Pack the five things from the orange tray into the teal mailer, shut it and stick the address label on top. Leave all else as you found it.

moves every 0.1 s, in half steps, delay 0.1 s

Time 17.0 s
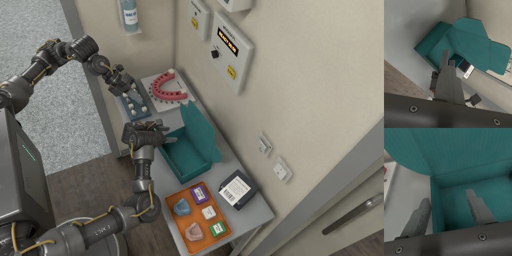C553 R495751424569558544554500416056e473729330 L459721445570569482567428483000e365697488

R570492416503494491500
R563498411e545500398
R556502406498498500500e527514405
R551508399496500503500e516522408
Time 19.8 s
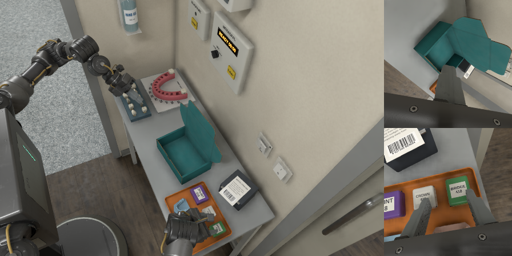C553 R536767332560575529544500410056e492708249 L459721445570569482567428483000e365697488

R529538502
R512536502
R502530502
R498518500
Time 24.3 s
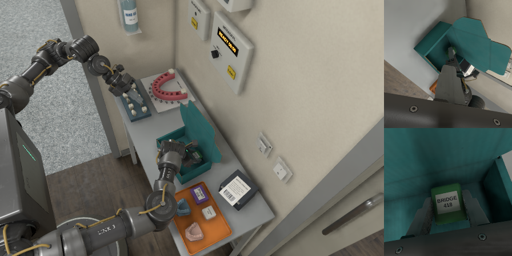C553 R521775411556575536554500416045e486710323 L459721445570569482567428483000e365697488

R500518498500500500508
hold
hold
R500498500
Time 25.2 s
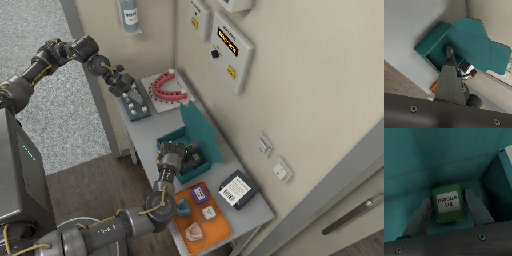C553 R521774411556574536554500416053e486712323 L459721445570569482567428483000e365697488

R494410491500500500529
R501416465
R508438436500504500500
R518468406
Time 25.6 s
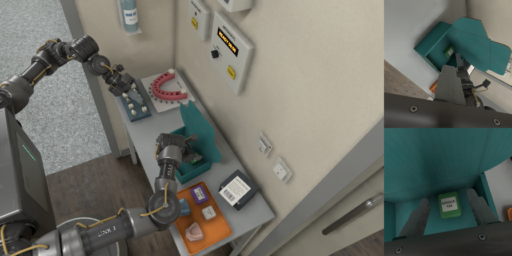C553 R520758407557574536554500416067e489704321 L459721445570569482567428483000e365697488

R524488393500506500500
R525502387498506500500e534478408
R523504387498508502500e532456408
R515510388498508502500e524464409
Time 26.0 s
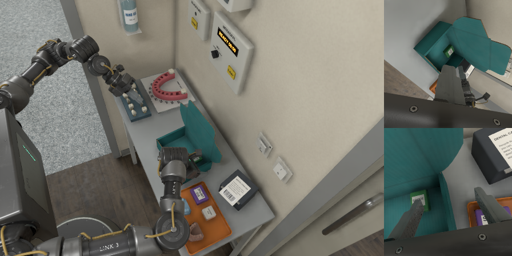C553 R524755386558574534550500414082e496702305 L459721445570569482567428483000e365697488

R504520396500508502500e517474414
R491530420500506500500e509488440
R486530448498506500500e503504469
R486522476498504500500e499512492
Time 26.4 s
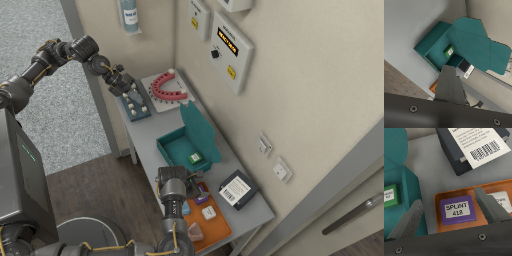C553 R524759368559574531546501411082e499696288 L459721444570569482567428483000e365697488

R493510493
hold
hold
hold
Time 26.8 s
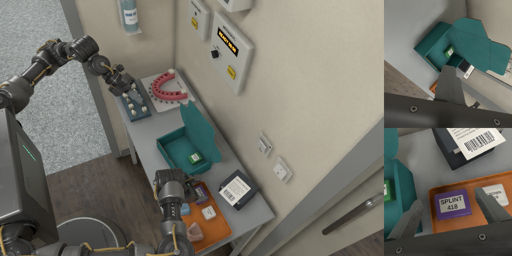C553 R523761366560574530545500411082e499697287 L459721445570569482567428483000e365697488

R505524503
R509548505
R510560500
R511554494
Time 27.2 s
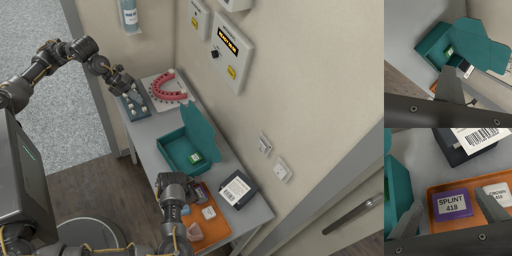C553 R524767366560575530545500411082e499700287 L459721445570569482567428483000e365697488

R507546493
R503536493
R499522496
hold
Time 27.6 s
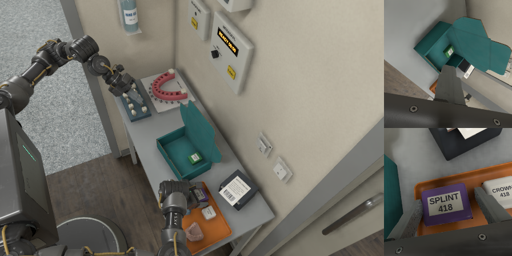C553 R526776365560575530545500411082e498706285 L459721445570569482567428483000e365697488

hold
R500500500500500500484
hold
hold
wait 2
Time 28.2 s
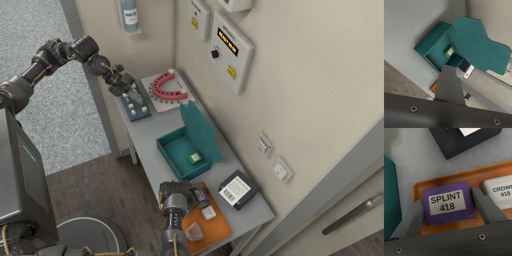C553 R526777365560574530545500411071e498707284 L459721445570569482567428483000e365697488

hold
R500498500500500500494
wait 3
R498474500
R499448504
R497420517
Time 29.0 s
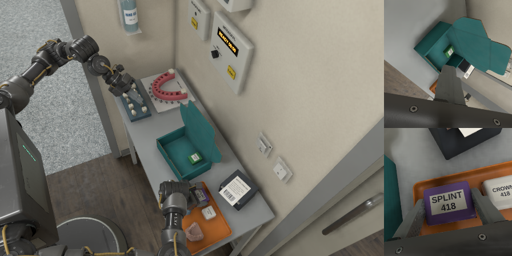C553 R526776365560575530545500411071e498706284 L459721445570569482567428483000e365697488

R493412533e506436548
R487414559e504414574
R482430578500498500500e494404590
R477460595500496500500e485438598
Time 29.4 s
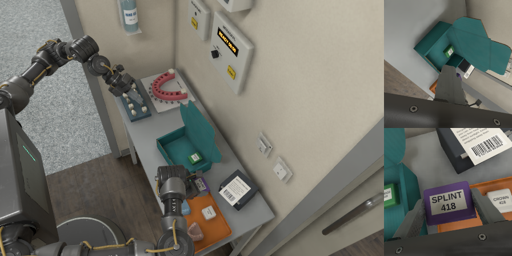C553 R524759371560574530545500411071e499694292 L459721445570569482567428483000e365697488

R476484605500496500500e473478599
R475500609500494500500e471502598
R474506607500494500500e466506594
R472508608500494500500
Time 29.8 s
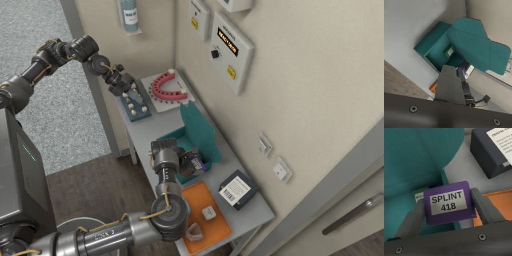C553 R520754392559575532547500412071e495686312 L459721445570569482567428483000e365697488

R473506610500494498500
R475506609502492498500
R476506603502494500500
R481504582502496500500
